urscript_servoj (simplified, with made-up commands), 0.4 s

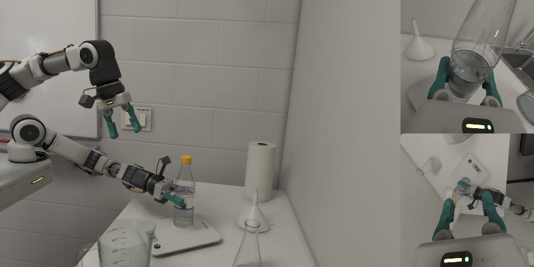R joints -71 48 -98 82 -120 -84 73, 521 -60 1251, 33 8 -94, -94 5 -33, 50. L joints 44 123 99 96 -1 -33 57, 668 47 1038, 94 -31 -13, -32 -95 0, 59. Torso joints 718. Camera 788 -735 1402, -11 97 -21, 99 12 6
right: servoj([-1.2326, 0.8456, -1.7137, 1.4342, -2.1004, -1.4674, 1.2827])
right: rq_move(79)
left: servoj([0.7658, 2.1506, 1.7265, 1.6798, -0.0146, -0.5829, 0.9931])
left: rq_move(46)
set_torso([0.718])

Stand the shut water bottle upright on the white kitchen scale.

right: servoj([-1.2313, 0.8461, -1.7130, 1.4318, -2.1009, -1.4688, 1.2838])
left: servoj([0.7673, 2.1762, 1.7198, 1.6666, -0.0433, -0.5659, 0.9995])
left: rq_move(60)
